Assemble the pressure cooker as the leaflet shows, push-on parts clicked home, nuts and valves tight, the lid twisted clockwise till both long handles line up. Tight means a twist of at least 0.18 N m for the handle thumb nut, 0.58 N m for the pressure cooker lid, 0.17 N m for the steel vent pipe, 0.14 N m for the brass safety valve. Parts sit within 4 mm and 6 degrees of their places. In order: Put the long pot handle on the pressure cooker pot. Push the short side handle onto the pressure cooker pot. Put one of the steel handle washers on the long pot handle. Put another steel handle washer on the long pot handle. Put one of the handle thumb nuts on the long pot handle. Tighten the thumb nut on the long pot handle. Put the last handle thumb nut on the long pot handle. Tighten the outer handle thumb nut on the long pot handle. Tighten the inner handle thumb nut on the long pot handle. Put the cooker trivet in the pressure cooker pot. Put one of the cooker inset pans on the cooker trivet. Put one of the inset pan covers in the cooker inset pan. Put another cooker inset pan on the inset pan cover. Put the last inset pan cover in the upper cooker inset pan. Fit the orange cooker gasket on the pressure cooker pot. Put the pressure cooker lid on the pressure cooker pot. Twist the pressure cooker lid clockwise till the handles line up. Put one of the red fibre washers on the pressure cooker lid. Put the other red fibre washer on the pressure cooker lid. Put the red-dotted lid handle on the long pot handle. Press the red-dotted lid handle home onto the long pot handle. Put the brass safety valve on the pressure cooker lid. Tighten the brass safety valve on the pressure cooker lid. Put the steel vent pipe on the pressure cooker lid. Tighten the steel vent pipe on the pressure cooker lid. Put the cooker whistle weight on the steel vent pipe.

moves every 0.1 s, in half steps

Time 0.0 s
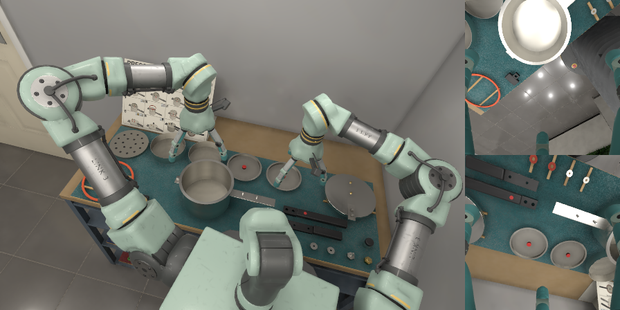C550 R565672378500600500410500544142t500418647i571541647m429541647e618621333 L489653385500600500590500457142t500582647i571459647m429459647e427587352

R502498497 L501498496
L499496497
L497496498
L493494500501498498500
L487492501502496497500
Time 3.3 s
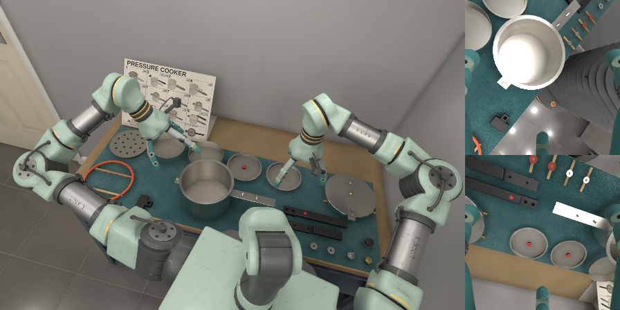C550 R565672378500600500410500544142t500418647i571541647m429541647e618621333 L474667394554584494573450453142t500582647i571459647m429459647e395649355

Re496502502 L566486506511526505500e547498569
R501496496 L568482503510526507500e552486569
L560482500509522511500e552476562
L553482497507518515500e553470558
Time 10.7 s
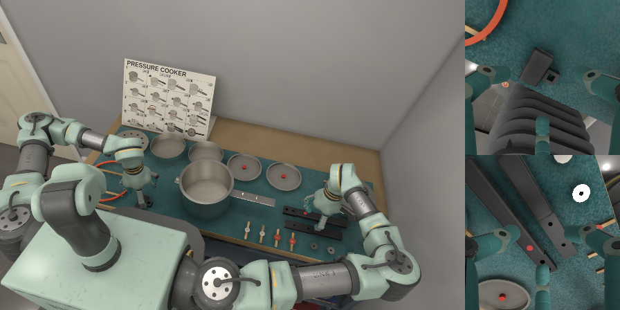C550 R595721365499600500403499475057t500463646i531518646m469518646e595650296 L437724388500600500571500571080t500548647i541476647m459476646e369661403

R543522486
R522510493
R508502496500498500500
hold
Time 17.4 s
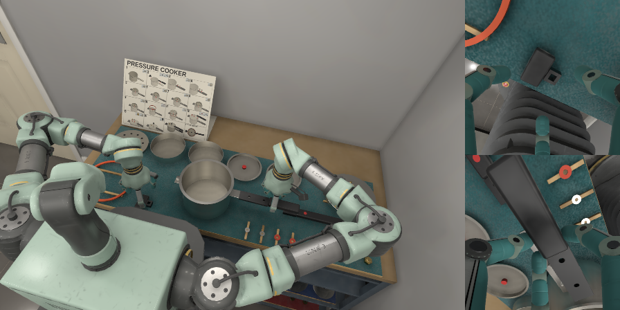C550 R552708375501600501404501472028t500480644i529515647m487503644e591644316 L437724388500600500571500571080t500548647i541476647m459476646e368661403

Rm511503496
hold
hold
R491498513498500499500
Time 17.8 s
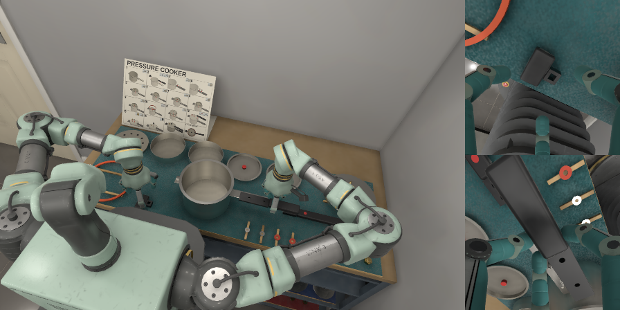C550 R553709375500600501404500472028t500480644i530515647m487503644e591645316 L437724388500600500571500571080t500548647i541476647m459476646e368661403

R485500526496500499500e482488544
R477502540492498497500e476490564
R477504545492498497500e472492566 L498498499
R480508537494498498500
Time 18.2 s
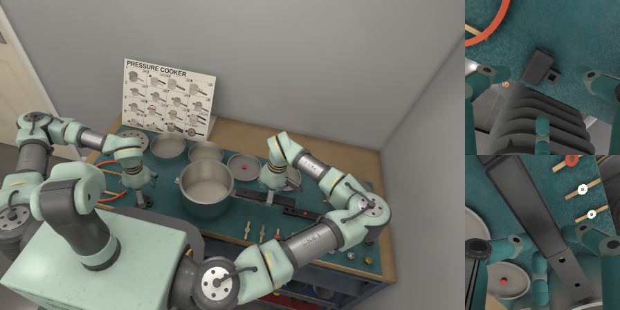C550 R549710382501600496404500471028t500480644i530515647m487503644e588643324 L437724388500600500571500571080t500548647i541476647m459476646e368661403

R484516523496500499500
R490512510m511503496
R496510502
R498512499
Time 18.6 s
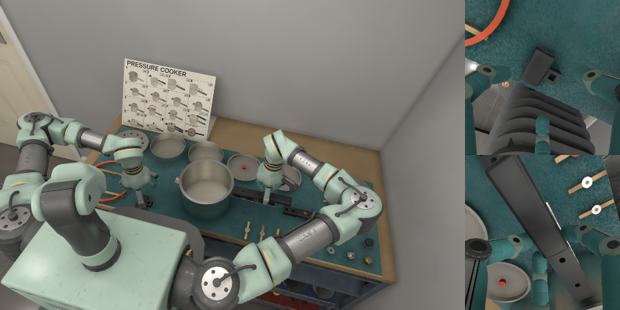C550 R548712384502600495404500471028t500480644i530514647m487503644e586644329 L437724388500600500571500571080t500548647i541476647m459476646e368661403

R499516497
R498518499i483492494
R498516499
Rm511504496
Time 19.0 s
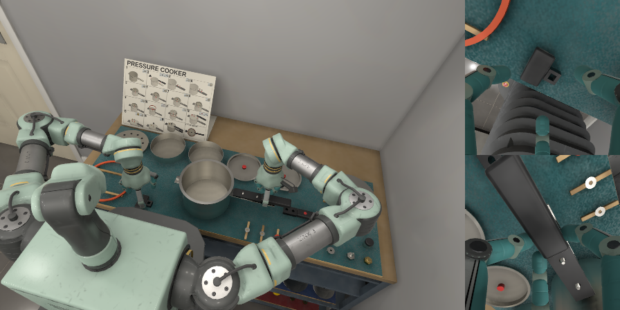C550 R548716385502600495404500471028t500480644i530515647m487503644e586646329 L437724388500600500571500571080t500548647i541476647m459476646e368661403

R498502499
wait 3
Rt500502499i487494496m508502497 Lt500496500i497502500m504502500
Rt500501500i495498499m503501499 Lt500495500i496503500
Rt500499500i501500500m499500500 Lt500495500i496503500m504502500
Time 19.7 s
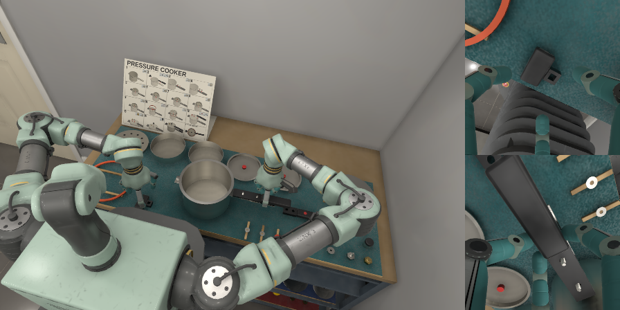C550 R548716385502600495404500471029t500480644i530515647m487503644e586646329 L437724388500600500571500571075t500545647i539477647m461477646e368661403

Rt500498500i501501500m498501500 Lt500495499i494503499m506503499
Rt500496500i502501500m497502500 Lt500486497i483510496m517510496
R499498497t500495500i503502499m496503500 Lt500499500i499500500m501501500
Rt500488501i508506499m484512501 Lm496498501
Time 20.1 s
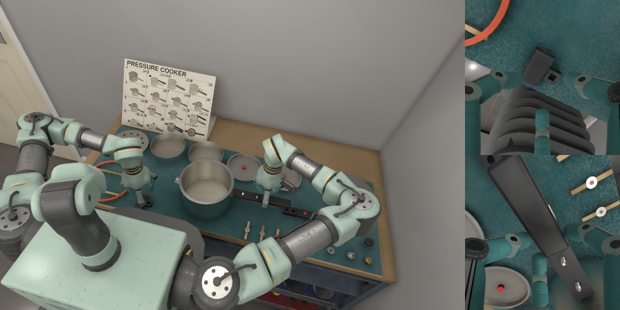C550 R548716385502600495404500471036t500476644i533516647m484505644e586646329 L437724388500600500571500571051t500535645i528484645m472484645e368661403

Rt500488502i505505500m485512502 Lt500507501
Ri501503500m488510502
Rt500495501i496499500m494506501
R498494499i494497500 L498500499i501500500
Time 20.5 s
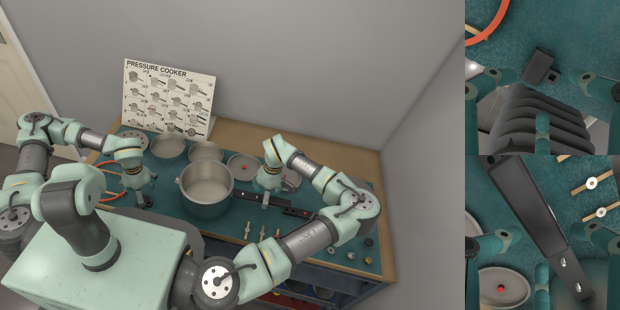C550 R548716384502600495404500471059t500465646i537521647m470517646e586647329 L437724388500600500571500571067t500542646i536479646m464479646e368661403

R497480498 L498514499
R498460496 L498530499
R499428494503500499500i499500500 L497554498
R501402491504500501500 L497564498
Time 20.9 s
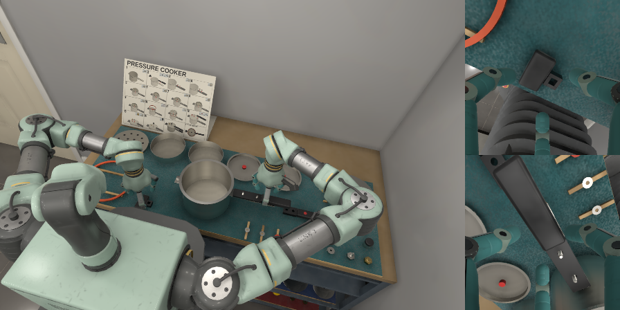C550 R548711384502600495404500471057t500463646i532518647m468518646e586644328 L437729388500600500571500571068t500542646i536479646m464479646e368664402

R501386488506500502500 L495560497
R502388487506500502500 L498542499
R502410489 L498522499
R501438491503500502500
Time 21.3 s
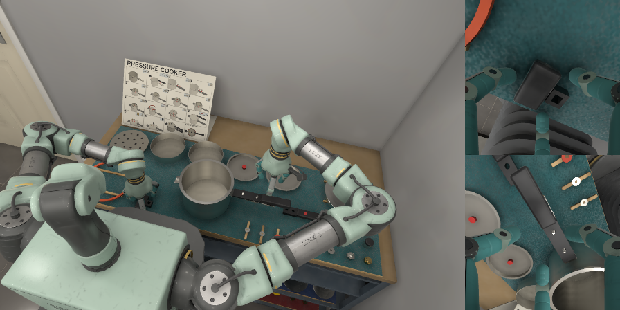C550 R549692383501600499404500471058t500463646i532519647m468518646e587635324 L436738388500600500571500571068t500542646i536479646m464479646e368670401

R499468494
R499486497 L498498499
hold
hold
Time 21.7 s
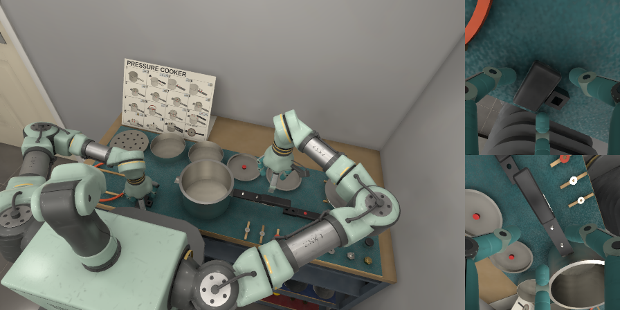C550 R549688382500600500404500471058t500463646i532519647m468518646e587633323 L436738388500600500571500571068t500542646i536479646m464479646e368670401

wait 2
Rt500499500
Rt500493502i506503502m494504502
Rt500479504i518510503m482511504
Rt500467503i531518502m469518502
Rt500464498i532519498m468519498
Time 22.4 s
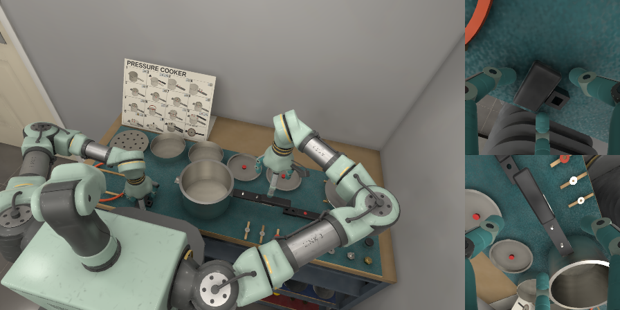C550 R549688382500600500404500471110t500437651i555531651m446532650e587633323 L436738388500600500571500571068t500542646i536479646m464479646e368670401

Ri523513496m477513496
Rt500487497
hold
hold
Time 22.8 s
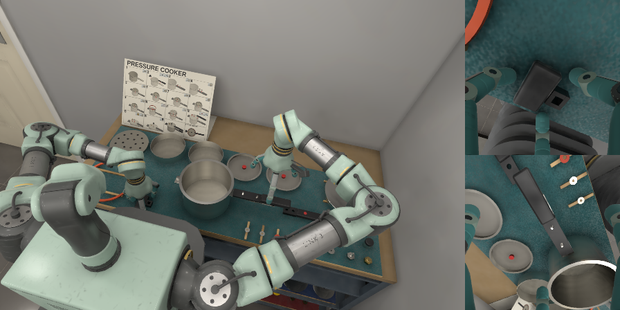C550 R549688382500600500404500471142t500418647i571541647m429541647e587633323 L436738388500600500571500571068t500542646i536479646m464479646e368670401

hold
Rt500506500i496498500m504498500 Lt500496500i497502500m503502500
Rt500513500i489494500m510494500 Lt500495500i496502500m504502500
Rm510494500 Li496502500m504502500
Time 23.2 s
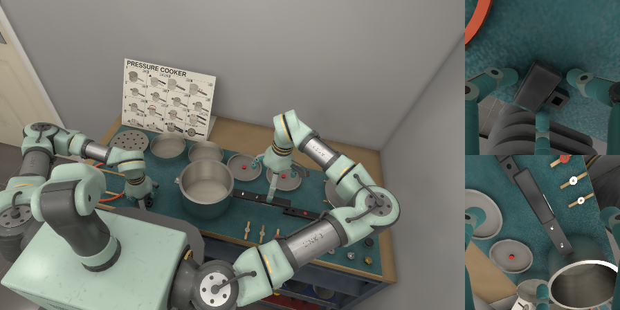C550 R549688382500600500404500471131t500427647i563537647m436537647e587633323 L436738388500600500571500571062t500538646i534481646m466480646e368670401

Rt500509500i490495500m509494500 Lt500495500i496502500m504502500
Rt500506500i490494500m510494500 Lt500495500i496502500m504502500
Rt500505500i490494500m510494500 Lt500495500i496502500m504502500
Rt500505500i490494500m510495500 Lt500495500i496502500m504502500
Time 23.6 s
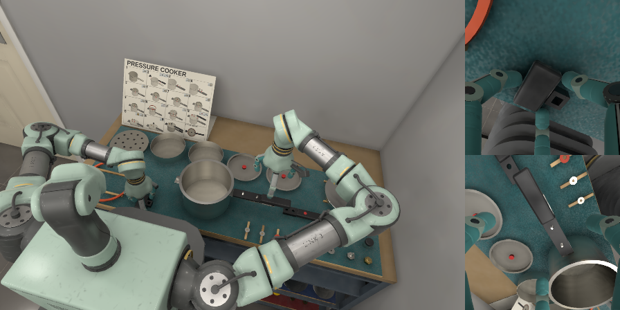C550 R549688382500600500404500471107t500435647i552530647m448530647e587633323 L436738388500600500571500571051t500533646i529483646m471483646e368670401

Rt500506500i490494500m510495500 Lt500495500i496502500m504502500
Rt500507500i490494500m510494500 Lt500495500i496502500m504502500
Rt500508500i490494499m510494500 Lt500501500i500501500m504503500
Rt500509499i490494494m510494495 Lt500501500m504503500
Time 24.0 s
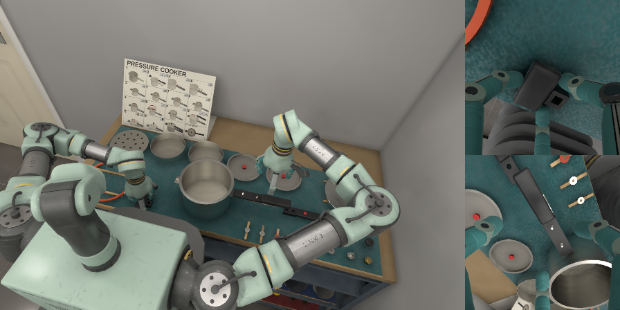C550 R549688382500600500404500471083t500444647i540523646m460523647e587633323 L436738388500600500571500571046t500530647i529484647m474485647e368670401

Rt500509499i490494490m510494491 Lm504502500
Rt500509500i489494488m511494487 Lm505502500
Rt500511496i490494491m510494490 Li499500500m505502500
Rt500512492i490494495m510494494 Lm506503500
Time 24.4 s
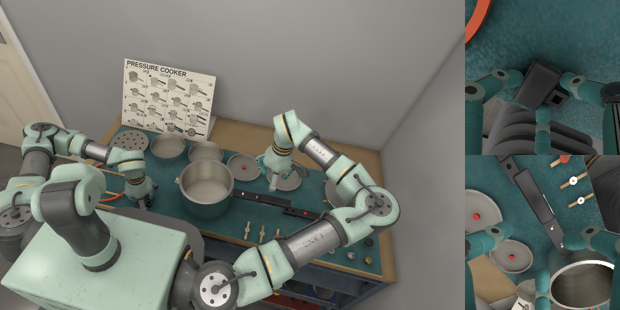C550 R549688382500600500404500471053t500457645i526515634m473515634e587633323 L437738388500600500571500571045t500531647i530484647m476487647e368670401

Rt500512489i492496498m508495498 Lt500494499i492504498m508504497
Rt500512490 Lt500482493i476513490m523512488
Rt500510494 Lt500472486i464520479m533518476
Rt500507497 Lt500472485i461522474m535517474
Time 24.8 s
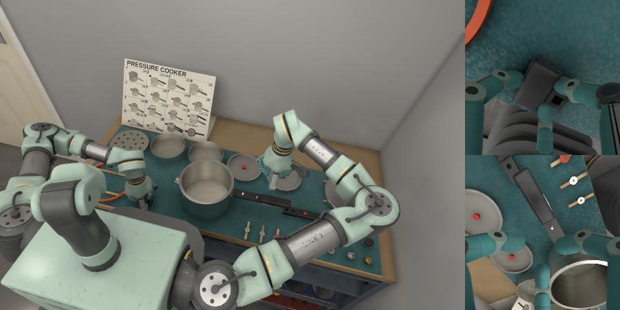C550 R549688382500600500404500471034t500472633i520512632m480511633e587633323 L436738388500600500571500571033t500522644i528484646m483495643e368670401

Rt500505499 Lt500476487i460523473m531512479
Rt500500501m501500500 Li461523474
Rt500498500i493496496m507496496 Lm531511480
Rt500503499i500499500m500501500 L498496499i462524474
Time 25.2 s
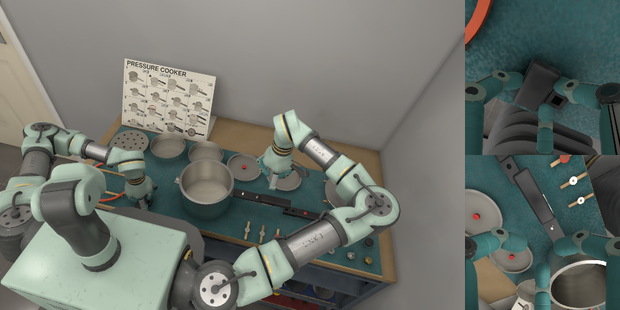C550 R549688382500600500404500471029t500473633i517510631m483510631e587633323 L436738388500600500571500571032t500522644i527484646m483495643e368670401

Rt500504499i501500501m499501501 L498488499
L500478500t500477488m532510479
Ri502501501 L507458505
L514440512
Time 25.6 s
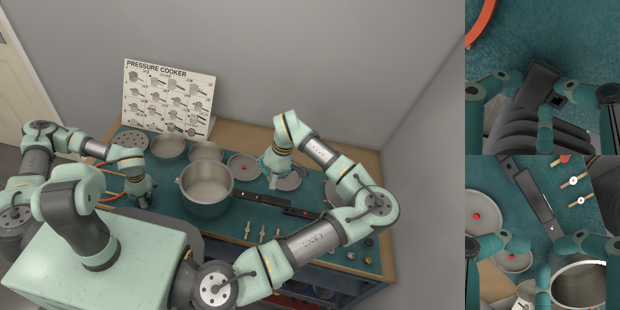C550 R549688382500600500404500471029t500477633i519511632m481511633e587633323 L437734389500600500571500571032t500522644i528484646m483495643e368669401

L527418528m532509480
L539404542
L550392554
L555388557i462524474m532508479
